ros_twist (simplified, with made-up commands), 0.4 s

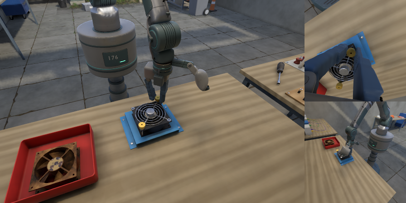R 614 71 79, -1 1 -100, 69 72 0, 22. Camera 1027 -148 503, -67 30 -68, 40 92 1

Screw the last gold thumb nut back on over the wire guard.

twist: {linear: {x: 0.006, y: -0.018, z: 0.000}, angular: {x: -0.03, y: 0.00, z: -2.12}}
gripper: {position: 0.000}
